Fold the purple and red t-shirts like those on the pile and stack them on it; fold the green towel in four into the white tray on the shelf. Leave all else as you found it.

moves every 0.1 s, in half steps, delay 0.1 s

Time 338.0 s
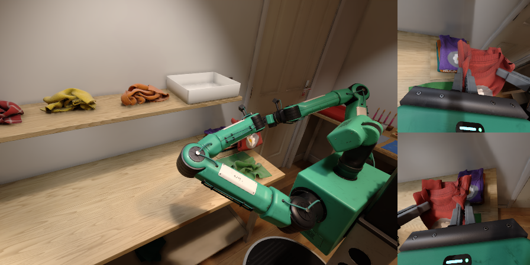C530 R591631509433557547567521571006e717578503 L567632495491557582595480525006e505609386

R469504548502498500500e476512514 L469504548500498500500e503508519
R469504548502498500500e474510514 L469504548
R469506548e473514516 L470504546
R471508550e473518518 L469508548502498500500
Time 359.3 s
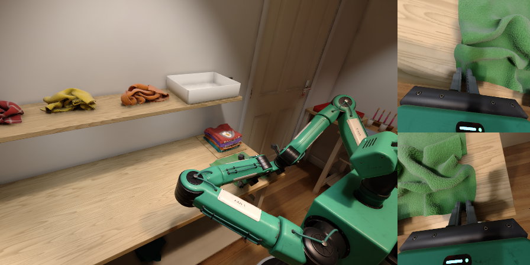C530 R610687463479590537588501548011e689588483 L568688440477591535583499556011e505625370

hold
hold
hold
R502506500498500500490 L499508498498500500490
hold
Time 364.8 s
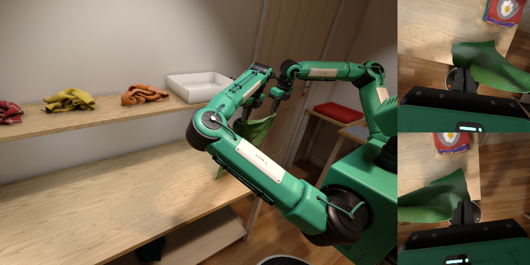C530 R602597478492599512583500556003e699545478 L559598450492599512583500556004e513567369

R500456498e496460501 L500456498e501458504
R502456499e496460501 L500454498e501460502
R502458499e497462503 L500456498e499462504
R502456499e497460503 L502456499e499460504
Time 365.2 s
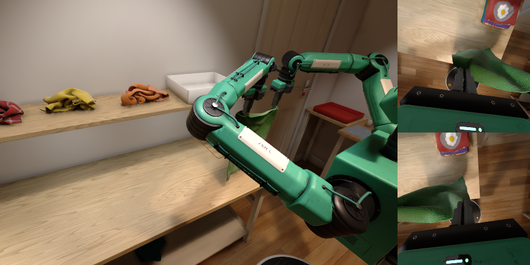C530 R601588479492599512583500556003e699536478 L559589450492599512583500556004e513558370

R500454498e495458503 L502454499e501458502
R500454498e496458501 L503456497e501458502
R503460497e495460503 L501460496e500462502
R503468497e497462505 L500468498e497464503
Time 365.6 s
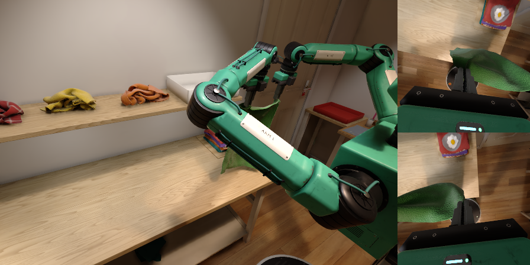C530 R601579479492599512583500556003e699527478 L559580450492599512583500556004e513549370

R502478499e497472505 L500476498e499474504
R500486500e495488503 Le499488504
R500494498e496500501
L502496499
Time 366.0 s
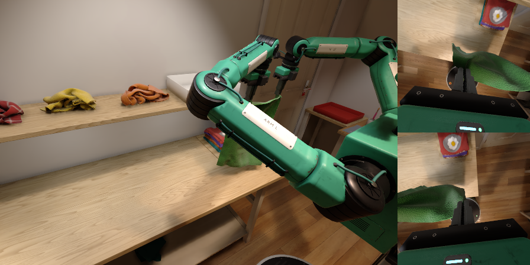C530 R602574479492599512583500556003e699521478 L559575450492599512583500556004e513544370

hold
hold
hold
hold
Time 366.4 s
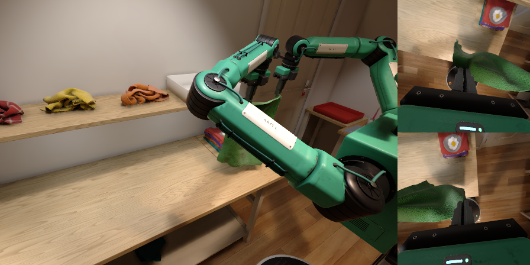C530 R601574478492599512583500556003e699521478 L559575450492599512583500556004e513544370

L500498498
hold
hold
hold
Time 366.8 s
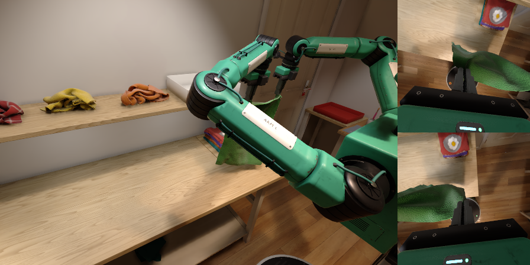C530 R601574479492599512583500556003e699521478 L559575450492599512583500556004e513544370

hold
hold
hold
hold
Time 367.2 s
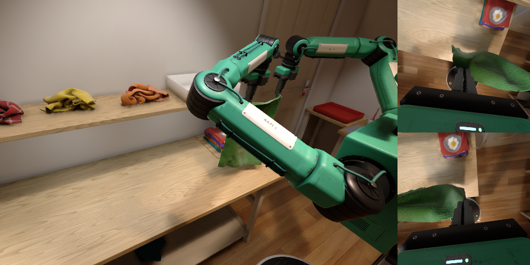C530 R601574478492599512583500556003e699521478 L559575450492599512583500556004e513544370

hold
hold
hold
hold
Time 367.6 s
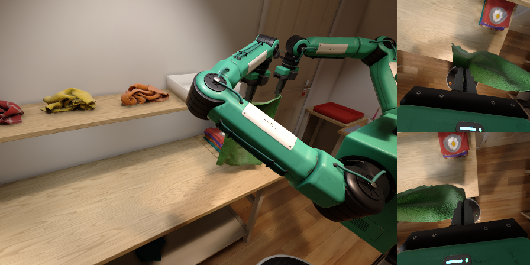C530 R601574478492599512583500556003e699521478 L559575450492599512583500556004e513544370

hold
hold
hold
hold
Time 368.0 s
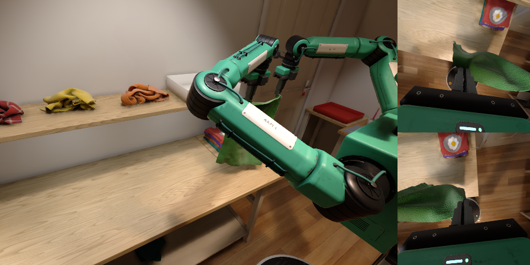C530 R601574479492599512583500556003e699521478 L559575450492599512583500556004e513544370

hold
hold
hold
hold
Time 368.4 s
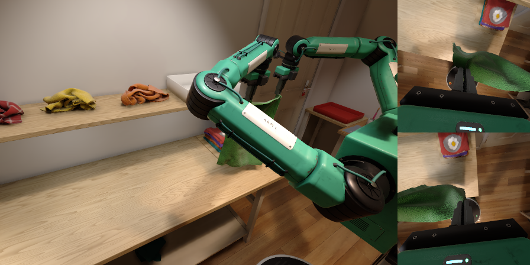C530 R601574478492599512583500556003e699521478 L559575450492599512583500556004e513544370

hold
hold
hold
hold
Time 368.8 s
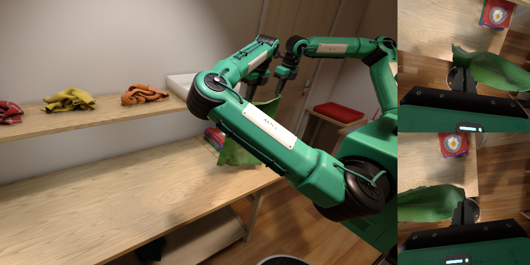C530 R601574478492599512583500556003e699521478 L559575450492599512583500556004e513544370

hold
hold
hold
hold
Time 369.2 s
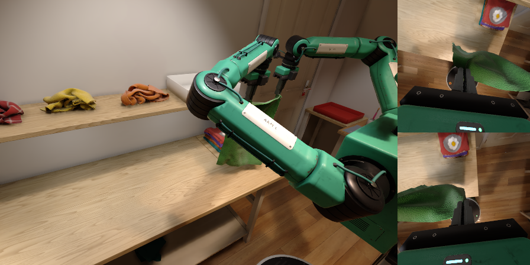C530 R601574479492599512583500556003e699521478 L559575450492599512583500556004e513544370

hold
hold
hold
B500502500
B499509500
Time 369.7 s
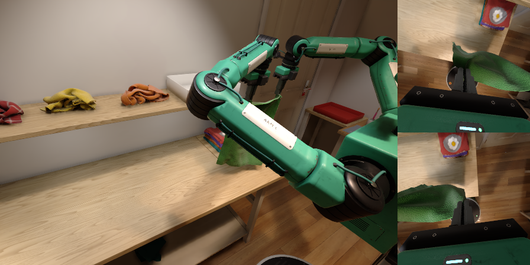C530 R601574478492599512583500556003e699521478 L559575450492599512583500556004e513544370

B497519500
B496530501
B495540501
B495549501
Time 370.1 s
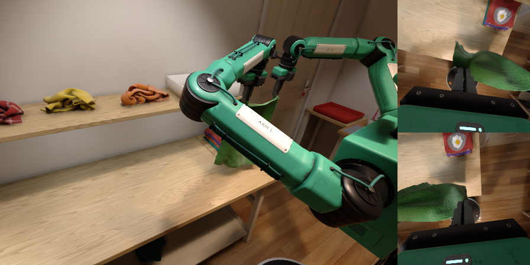C530 R593574471492599511583500557003e690521470 L551575442492599511583500556004e504544361

B494556501
B493561501
B492565501
B492569502
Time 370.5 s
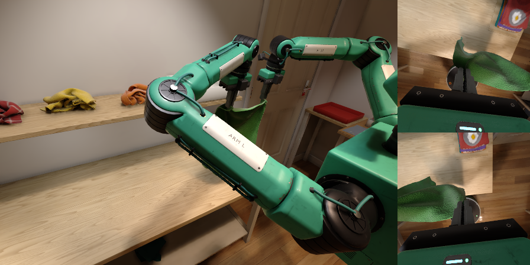C530 R576574457492599511582500557003e676521459 L534575428492599511582500557004e490544349

B491571502
B491570502
B492568502
B493565501
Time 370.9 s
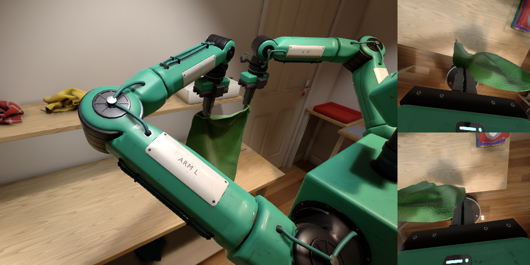C530 R552574436492599512582500557003e653521439 L510575407492599512582500557004e468544329

B493560501
B494552501
B495544501
B496536501
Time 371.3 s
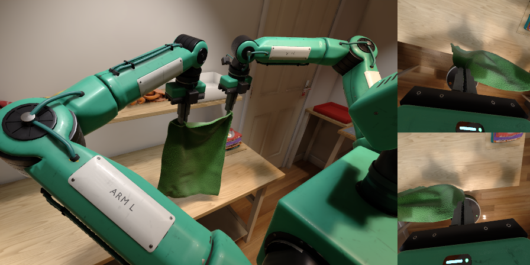C530 R533574420492599512582500557003e634521423 L492575391492599512582500557004e449544312

B497527501
B498516500
hold
hold
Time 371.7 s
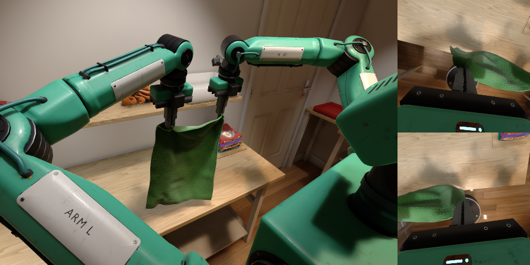C530 R526574414492599512582500557003e625521415 L484575384492599512582500557004e440544304

hold
hold
hold
hold
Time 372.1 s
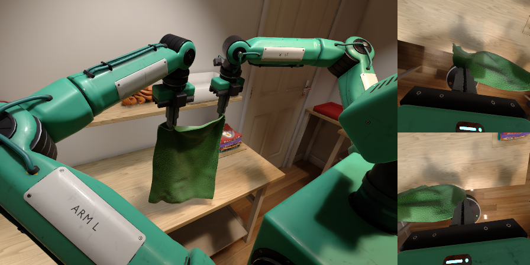C530 R527574415492599511582500557003e624521415 L485575385492599511582500557004e440544304

hold
hold
hold
hold
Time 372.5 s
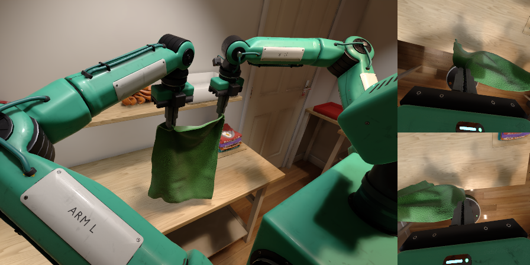C530 R527574414492599512582500557003e624521415 L485575385492599512582500557004e440544304

hold
hold
hold
hold
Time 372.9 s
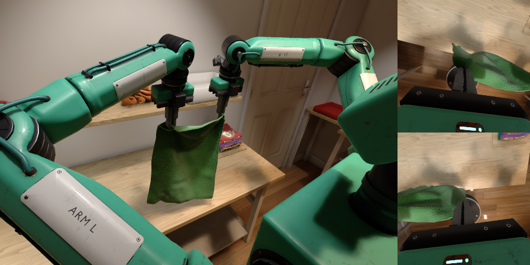C530 R527574414492599512582500557003e624521415 L485575385492599512582500557004e440544304

hold
hold
hold
hold
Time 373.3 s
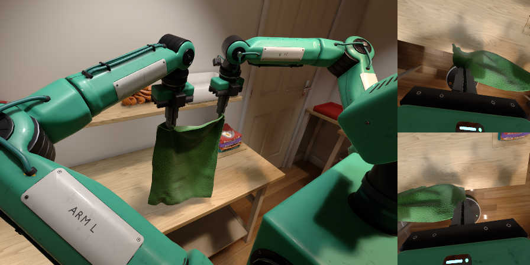C530 R527574414492599512582500557003e624521415 L485575385492599512582500557004e440544304

hold
hold
hold
hold
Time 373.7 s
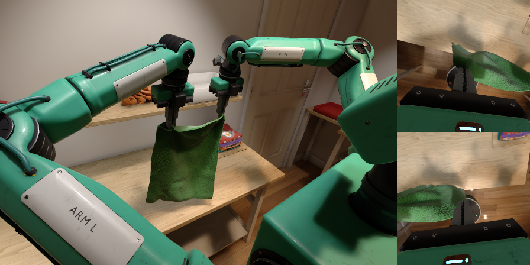C530 R527574414492599512582500557003e624521415 L485575385492599512582500557004e440544304

hold
hold
hold
hold
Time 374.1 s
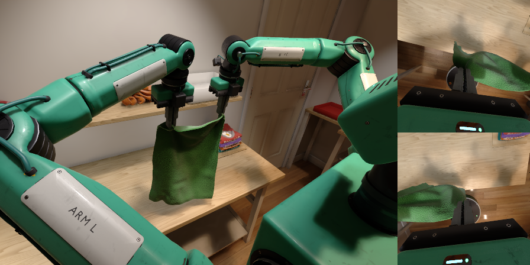C530 R527574414492599512582500557003e624521415 L485575385492599512582500557004e440544304

hold
hold
hold
hold
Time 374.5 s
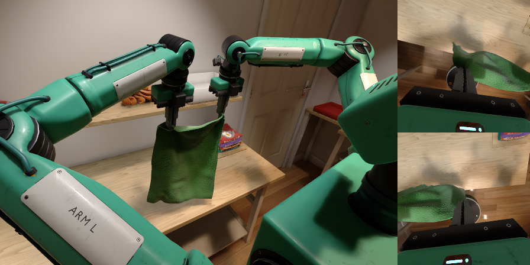C530 R527574414492599512582500557003e624521415 L485575385492599512582500557004e440544304

hold
hold
hold
hold
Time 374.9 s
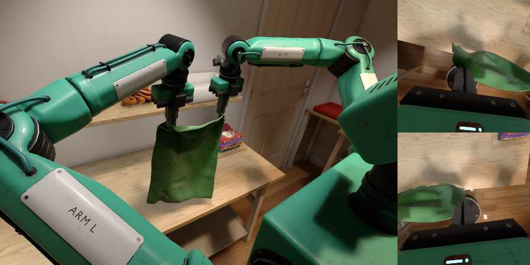C530 R527574414492599512582500557003e624521415 L485575385492599512582500557004e440544304

hold
hold
hold
hold
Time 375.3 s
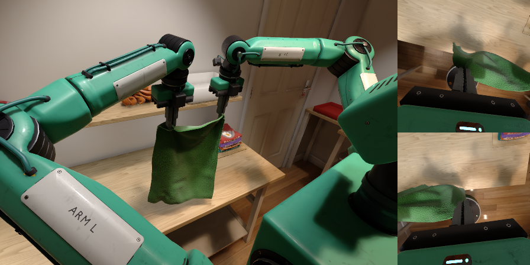C530 R527574414492599512582500557003e624521415 L485575385492599512582500557004e440544304

R509508488 L507508487
R518520480 L512520478
R520532476500502500500 L512532476500502500500
R517542482 L507540479
